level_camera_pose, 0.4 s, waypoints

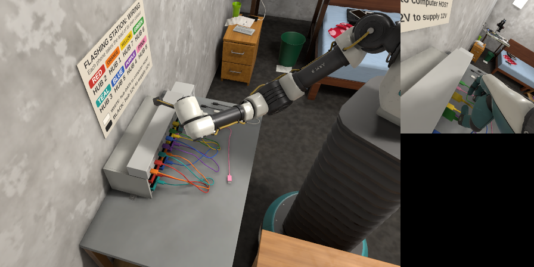R -65 820 740, -20 98 2, 25 3 97, 15, tips 18 26 107, 17 67 107, 6 44 73, -10 40 66, -22 40 57. Base. Camera 1768, 0 76 65, 100 0 0
R484705435480598502525503597015t500500500i500500500m500500500r500500500l500500500 B500500500

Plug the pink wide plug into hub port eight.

R493700432464593501505501600011t500503499i500499500m500499501l500500501
